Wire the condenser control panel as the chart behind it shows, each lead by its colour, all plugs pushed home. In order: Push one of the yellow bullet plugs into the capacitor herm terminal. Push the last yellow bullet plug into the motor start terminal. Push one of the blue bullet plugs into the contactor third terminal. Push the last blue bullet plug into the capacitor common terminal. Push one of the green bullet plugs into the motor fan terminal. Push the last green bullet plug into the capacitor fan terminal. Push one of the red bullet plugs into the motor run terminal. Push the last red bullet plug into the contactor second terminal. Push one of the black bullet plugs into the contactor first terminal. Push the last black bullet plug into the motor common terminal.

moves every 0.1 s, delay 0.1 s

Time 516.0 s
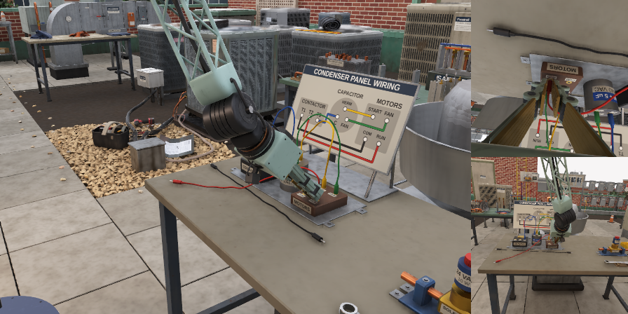C521 R546616490560569540445500583011e440455474

R500509500
hold
hold
R500504500
R500499500
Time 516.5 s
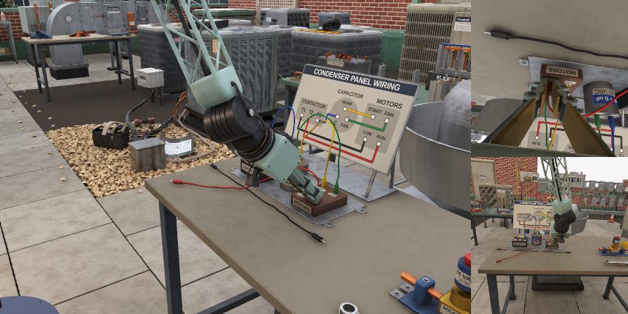C521 R546617490560570540445500583010e440456474

R500498500
hold
hold
R500498500501500500510
R500498500501500500509
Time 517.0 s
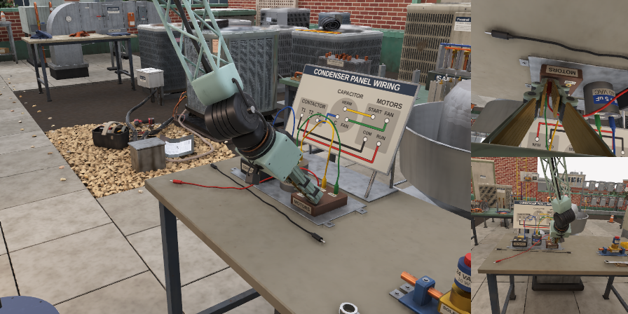C521 R546617490559571538445501584010e440455475

hold
hold
hold
hold
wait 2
R489492499498503503500
